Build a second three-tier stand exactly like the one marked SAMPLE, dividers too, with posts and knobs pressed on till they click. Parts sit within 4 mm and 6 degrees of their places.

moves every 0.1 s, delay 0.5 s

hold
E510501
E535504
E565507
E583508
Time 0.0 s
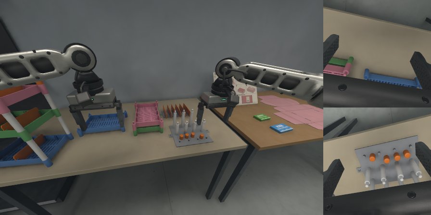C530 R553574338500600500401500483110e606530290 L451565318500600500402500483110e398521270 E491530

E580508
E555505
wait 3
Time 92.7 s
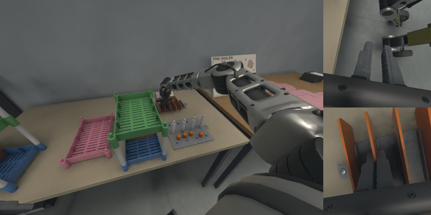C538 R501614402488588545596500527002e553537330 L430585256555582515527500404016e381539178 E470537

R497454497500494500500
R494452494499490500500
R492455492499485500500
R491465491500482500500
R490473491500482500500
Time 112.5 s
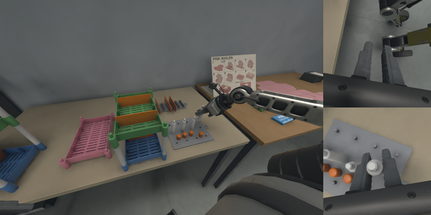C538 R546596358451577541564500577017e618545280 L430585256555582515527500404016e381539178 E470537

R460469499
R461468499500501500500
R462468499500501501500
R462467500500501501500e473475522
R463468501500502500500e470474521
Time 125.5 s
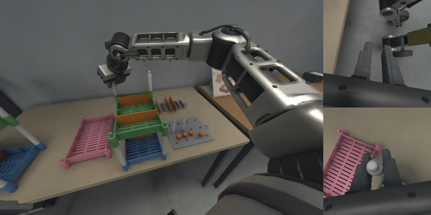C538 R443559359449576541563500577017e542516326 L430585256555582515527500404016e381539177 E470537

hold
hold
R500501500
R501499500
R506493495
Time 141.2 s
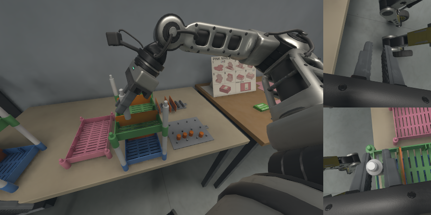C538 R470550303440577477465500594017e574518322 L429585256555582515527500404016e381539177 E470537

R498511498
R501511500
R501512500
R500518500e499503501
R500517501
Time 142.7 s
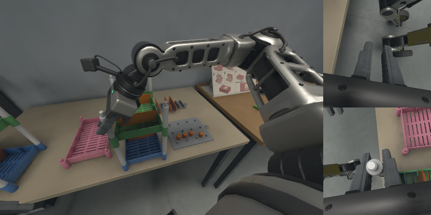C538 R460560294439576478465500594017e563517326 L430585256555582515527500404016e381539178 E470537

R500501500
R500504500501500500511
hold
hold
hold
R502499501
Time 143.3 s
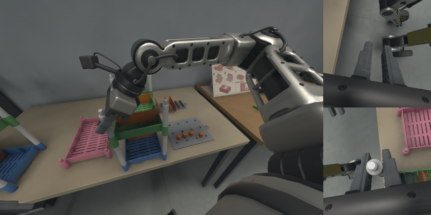C538 R460559294440576477465501594017e563517325 L430585256555582515527500404016e381539177 E470537

R509491503
R516483506 L500500502500500500508
R522477508 L500501510
R524476511 L498504521
R526482523500505499500 L497510534
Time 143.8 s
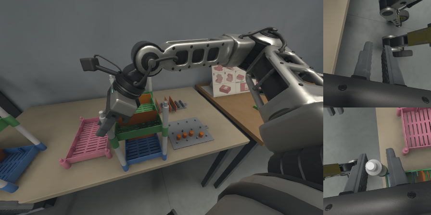C538 R460560294439576477465500594028e563517326 L430585256555582515527500404016e381539177 E470537

R527490535501511498492 L496517544
R525498544501516498500e526504488 L496519550
R522505548500518497500e521504490 L495518551500499500500
R520509548500518497500 L495516551
R519511548500518497500 L495514551
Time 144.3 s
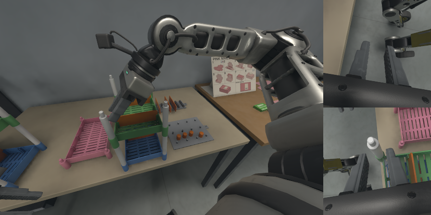C538 R470549299439576478466500594028e573518323 L429586262555582515527500404024e380539182 E470537

R520514546500519498500 L496512547
R521517543500519498500 L496511539e511505536
R522520540500519497500 L497511527e509504525
R522523539500519497500 L498511516e506503515
R523526536500518498500 L498507507
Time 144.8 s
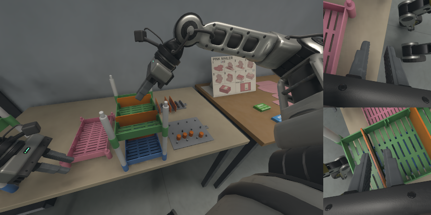C538 R483551324439579497496500600020e586521317 L426596289556582515527499404024e379544208 E470537

R524529534500518498500 L499502502
R523531533499519498500
R522532533499519498500
R521531534499518498500e499503501
R520529536499518498500
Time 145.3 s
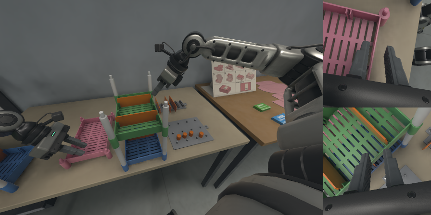C538 R494561347445582518532500595020e591525315 L425602305555582515527500404024e384547225 E470537

R517525538499519498500
R515524540499519498500
R513523541498518498500
R512522543498518498500
R511520544499519498500
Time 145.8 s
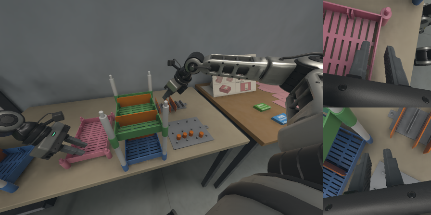C538 R506578366457584533562501578020e594529314 L424602305555582516527500404024e384547226 E470537

R510519544499519499500
R509518541498517500500
R507517535499514500500
R505515525499510499500
R503512515500506499500
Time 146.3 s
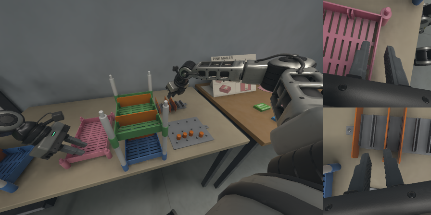C538 R514591389474587542585500552020e585531320 L424602305555582516527500404024e384547226 E470537

R501507507500503500500
hold
hold
hold
L500508499
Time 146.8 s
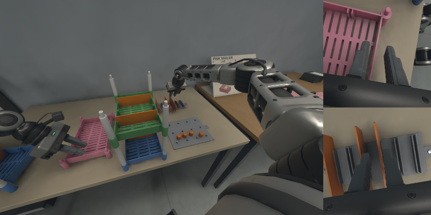C538 R518600407487588545596500528020e569535327 L424602305555582516527500404024e384547226 E470537

L501517499
L501523499
L500524500
L500521500
L500515500
L500508500
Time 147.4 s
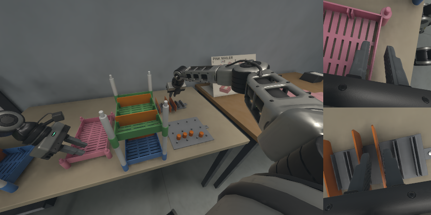C538 R518601408488588545596500527020e567536327 L424603305555582516527500404024e384548226 E470537

hold
hold
L500500499500500500476
hold
L500500500
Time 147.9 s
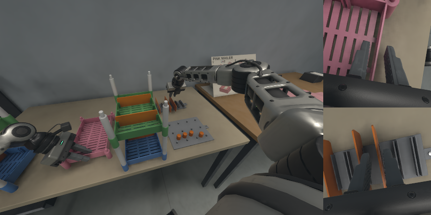C538 R518601408488588545596500527020e567536327 L425614305555582516527500404024e386553226 E470537

hold
L500499500
L500492500
L500485500
L500479501
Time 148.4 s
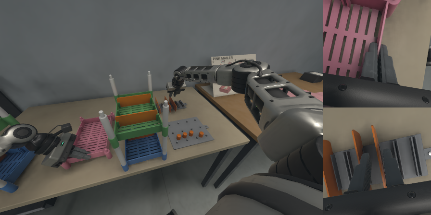C538 R518601408488588545596500527020e567536327 L425615305555582516527500404003e386554226 E470537

L500476499
L503468493502499500500e493483491
L506459487
L507454482501499500500
L508452480
L509451480
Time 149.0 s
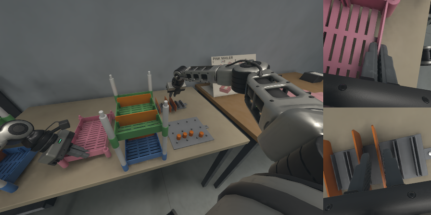C538 R518601408488588545596500527020e567536327 L425610305555582515527499404003e385552226 E470537

L509451480
L509451480e497479486
L509451480e498478487
L510452480
L512452482
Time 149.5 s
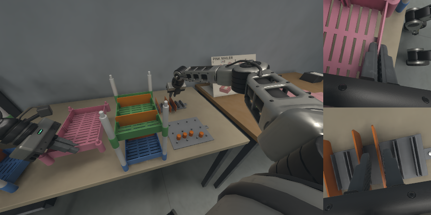C538 R518602408488588545596500527020e567536327 L428588297555582516529500404003e381542218 E470537

L514452484
L518452486
L525455492
R500500500 L532461499e509476518
L538476511e512478527
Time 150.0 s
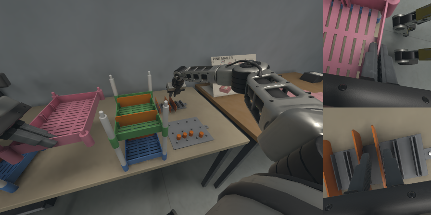C538 R518602408488588545596500527020e567536327 L433562286555582516529500404003e379531210 E470537

L543490522e515483534
L544498528501501500500
L544500529
L545499528
L544497527502500499500
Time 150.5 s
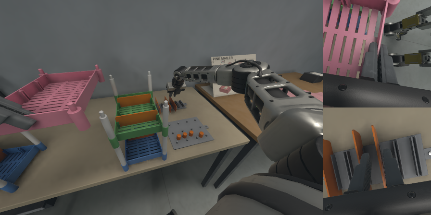C538 R518601408488588545596500527020e567536327 L445537280555582516529499404003e382520214 E470537

L540496524
L534497520e525489523
L524501514
L514504508501499500500
L506503504
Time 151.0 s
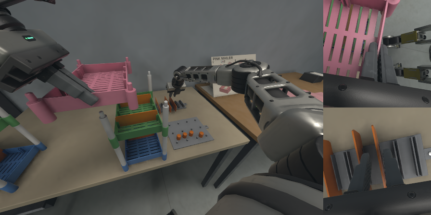C538 R518602408488588545596500527020e567536327 L469535294555582515528499404003e393512235 E470537

L501501502
hold
hold
L499501500502500501500
L500503500
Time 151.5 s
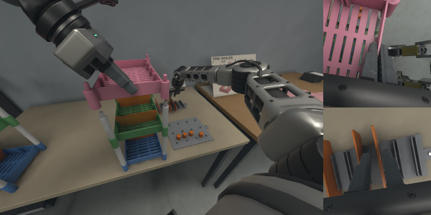C538 R518602408488588545596500527020e567536327 L485535303555582515528499404003e404509247 E470537

L500505500502500500500
L500506500
L499507500
L499507500
L500504500
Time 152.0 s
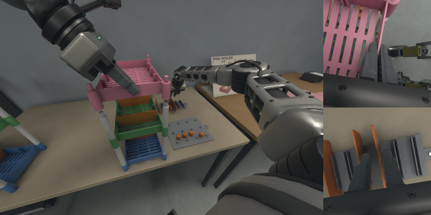C538 R518602408488588545596500527020e567536327 L486536304555582516528500404003e404509247 E470537

hold
hold
hold
L500504500
L500509500500500500513
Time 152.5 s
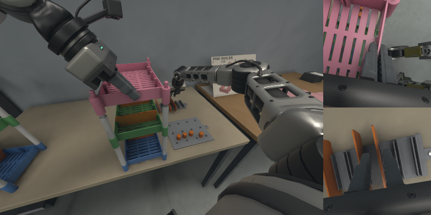C538 R518602408488588545596500527020e567536327 L486540304555582517528501404003e403511247 E470537

hold
hold
hold
L500499500
L500489500
L498478500
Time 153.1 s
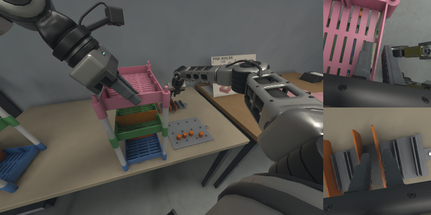C538 R518602408488588545596500527020e567536327 L486542304555582516528500404016e403512247 E470537

L487474502
L473476505
L459483507
L451493507
L449504499e479509480
L452513488
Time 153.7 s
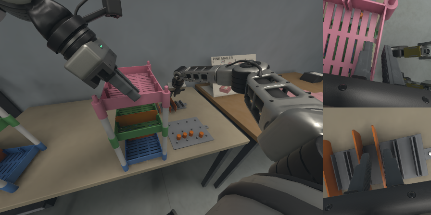C538 R518602408488588545596500527020e567536327 L485537304555582517528500404016e404510247 E470537

L463524475
L473532467
L481536465500500501500
L483537466
L478534472
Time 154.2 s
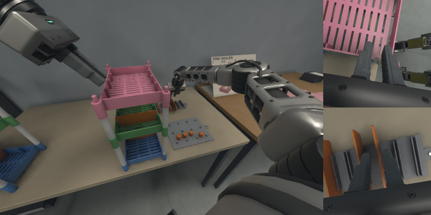C538 R518602408487588545596500527020e567536327 L463531306555582517528500404016e396512240 E470537

L473528478
L475520485
L481513490e496505481
L490506495
hold
